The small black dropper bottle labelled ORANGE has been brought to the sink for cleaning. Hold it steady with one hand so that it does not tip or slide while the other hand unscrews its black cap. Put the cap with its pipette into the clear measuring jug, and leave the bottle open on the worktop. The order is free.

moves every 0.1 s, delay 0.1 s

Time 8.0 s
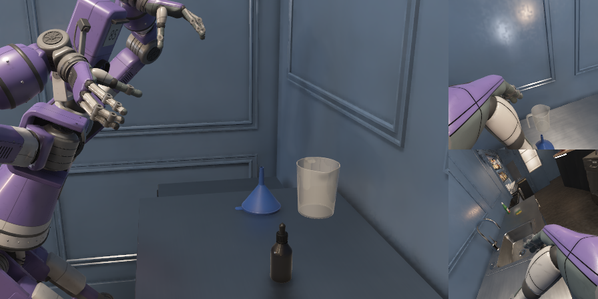C518 R452552477589546497490514401096t515488623i521606624m504606625r487607622e360564466 L470530578528588462404524485096t515512623i521394624m504394625r487393622e433541651

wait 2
Ri501500500r500489501
Ri502500500m501500500r500458494
Ri502500500m502500500r502437467
Rm502500500r503450448
Rr502479458
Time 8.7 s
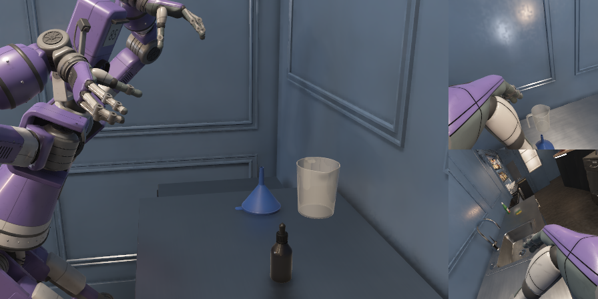C518 R452552477589546497490514401096t515488623i523605624m505606625r487576620e360564466 L470530578528588462404524485096t515512623i521394624m504394625r487393622e433541651

Rr501497480
Rr500499493
Ri500498501r500500495 Lr500501500
R504501497500498501500t500506501i500491501m500494500 L502504497499501500500t500494501i500506501m500506500r500506500
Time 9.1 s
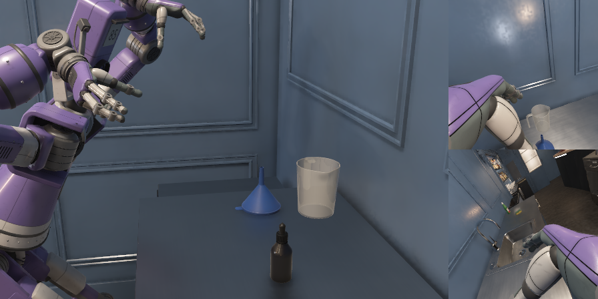C518 R452552477589546497490514401096t515488623i523606624m506606625r490540570e360564466 L470530578528588462404524485096t515512623i521394624m504394625r487393622e433541651

R510502491501495503500t500511501i500486501m500488500 L506511493497502501500t500489501i500511501m500512500r500512500
R518505485502492505500t500512501i501488500m500488500 L511519488496503502500t500489501i500512501m500512500r500512500
R525509481502489507500t500513500i501490500m500488500 L515526483494504503500t500488500i500511500m500512500r500512500
R532513479501487508500t500512500i500489500m500488500 L517531479493506503500t500494501i500503500m500501500r500505500
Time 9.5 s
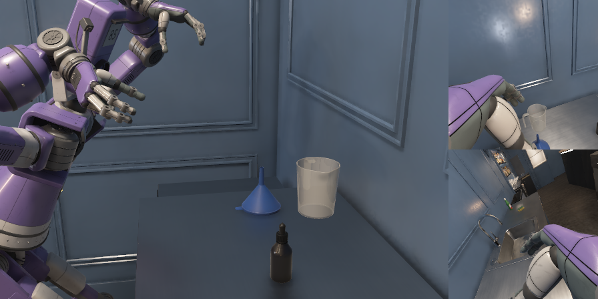C518 R456553474587550504496515401081t515498624i523592626m506596625r490540566e362567464 L472534575526587459404522486082t515502624i521405626m504405625r487404622e435544652

R537517478500485510500t500513500i500489500m500488500 L520535477492506503500t501480500i500510500m500505500r500504500
R540521480498485510500t500513500i500490500m500488500 L521537476491506504500t500498500i500502500r500502500
R542524483497484510500t500505500i500499500m500498500r500500499 L521538475491507504500t500490499i500506500m500505500
R542525488496484510500t501517498i499492499m500492498r500500497 L521538476491507504500t499507499i500498500m500501500e516533499
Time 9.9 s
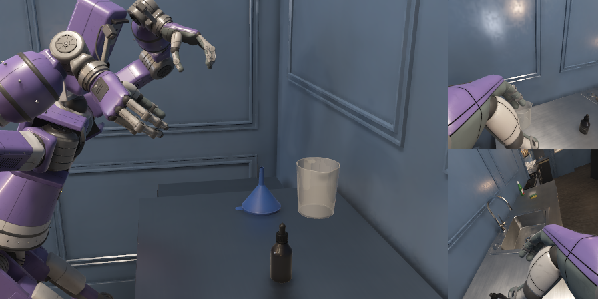C518 R468559467578559519512516402055t515511624i524580626m506583625r490540566e372571459 L479546567520584449402518491061t516488625i521414626m504410625r488411622e443556651

R542526492495484510500t500501500i500498500m500496500r501500500 L520538476491506503500
R541527496494485510500t500507499i500494499m500495499r501500500 L520539475491506503500
R539526499493485509500t499495501i500501500m500500501r500500501 L521538475491507504500
R538526502492485509500 L522538476491507504500
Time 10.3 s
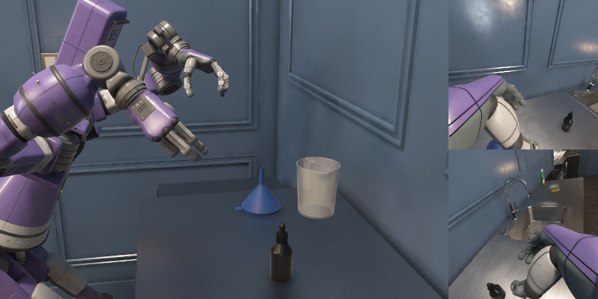C518 R487572462560573533534513407038t515522624i524574625m506575625r491540565e387574455 L488563555509576436401511500065t515493624i521413626m504412625r488412622e450570650

R537524505492485508500 L521538476491506503500
R533523506492487508500 L519536477492506503500
R529522506492488507500e566554509 L518533478492505503500
R527519507492489506500 L517531479492505503500e504528489
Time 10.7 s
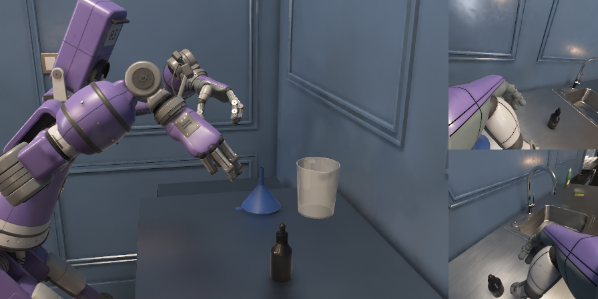C518 R501583464542584535552509415041t515519625i523575625m506575625r490540566e406582454 L496579544498568427401506509066t515494624i521413626m504412625r488412622e454585645

R529521512491487507500 L519538478492505504500e504532487
R528517512489487507500 L520533477491506503500e502528484
R527519514488486508500 L520539476491506503500
R527518513488486508500 L520539475491506503500
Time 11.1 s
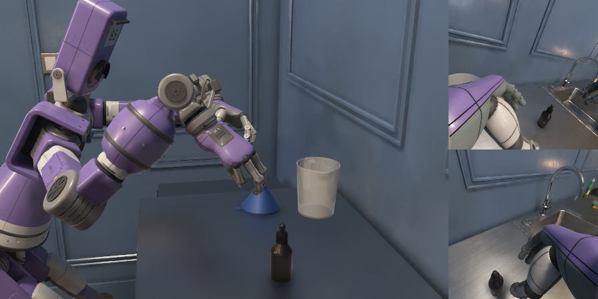C518 R512591467527591530566505425042t515519625i523575625m506575625r490540566e428597461 L503593535488559420401503516066t515494624i521413626m504412625r488412622e456597640

R525517512488487508500 L518541477493505503500
R523514512488487507500 L515542480494504503500e497524479
R520512512488488506500 L511542483495504502500e497517484
R518511512489489506500 L508541486496503501500e498510488
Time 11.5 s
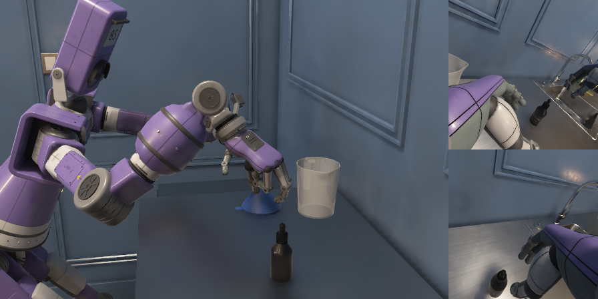C518 R522598472511598517579502439042t515519625i523575625m506575625r490540566e440599469 L510609525479549416403500524066t515494624i521413626m504412625r488412622e455609630

R515508510491491505500 L504535490497501501500e498506494
R512506508492492504500 L502530494e498505497
R508504505494494503500 L500523496e499504497
R506503503495496502500 L500516497e499503498
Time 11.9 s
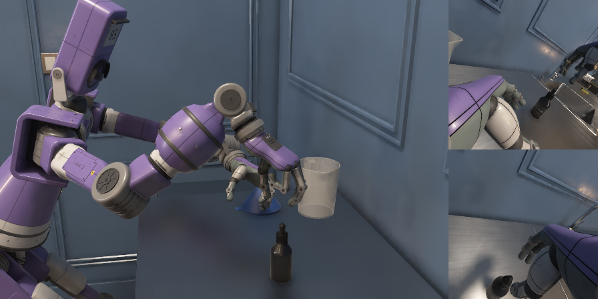C518 R528602476502600504587501451042t515519625i523575625m506575625r490540566e446598474 L512624520476545414404500527066t515494624i521413626m504412625r488412622e454613626

L500508498e500501499
hold
hold
hold
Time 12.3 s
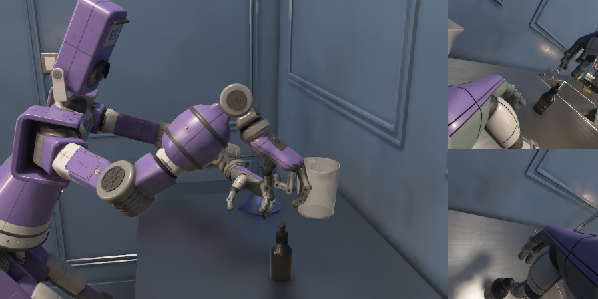C518 R530603476500600500589500454042t515519625i523575625m506575625r490540566e448598476 L512629519476545414404500527066t515494624i521413626m504412625r488412622e454613626

R500506499t500502500
R499513497t501506499i500498500m500498499
R499521495t500501500m500498500
R498526494
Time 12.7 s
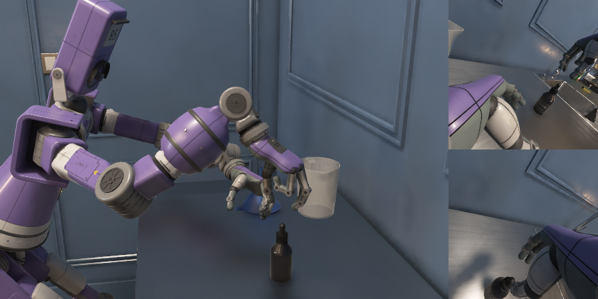C518 R530605476500600500589500454039t515521624i523574625m506575625r490540566e447599475 L512629519476545414404500527066t515494624i521413626m504412625r488412622e454613626

R499528495t500498500
R499529496
R500526498
R500521499
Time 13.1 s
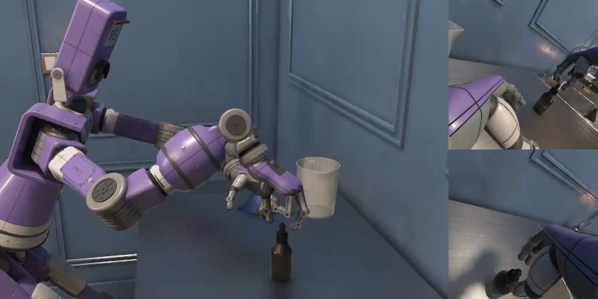C518 R529617474500600500589500454038t515520624i523573625m506573625r490540566e442604472 L512629519476545414404500527066t515494624i521413626m504412625r488412622e454613626

R500515501
R500511501
R500505500
hold
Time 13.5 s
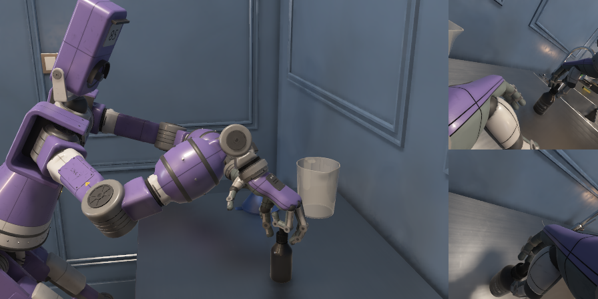C518 R529624474500600500589500454038t515520624i523573625m506573625r490540566e440607471 L512629519476545414404500527066t515494624i521413626m504412625r488412622e454613626

hold
Rt500503500i500498500m500497500
Rt500505500i500496500m500495500
Rm500495500
Rt500504500i500496500m500495500
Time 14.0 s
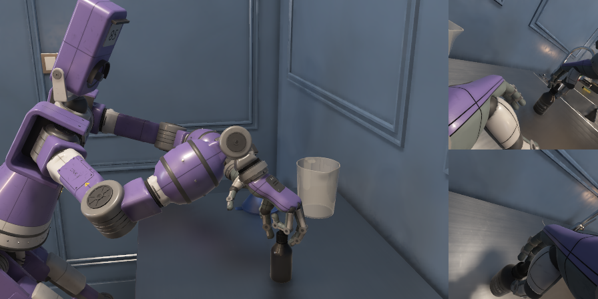C518 R529624474500600500589500454033t515523624i523571625m506571625r490540566e440607470 L512629519476545414404500527066t515494624i521413626m504412625r488412622e454613626

Rt500504500i500496500m500495500
Rt500504500i500496500m500495500
Rt500504500i500496500m500495500
Rt500504500i500496500m500495500
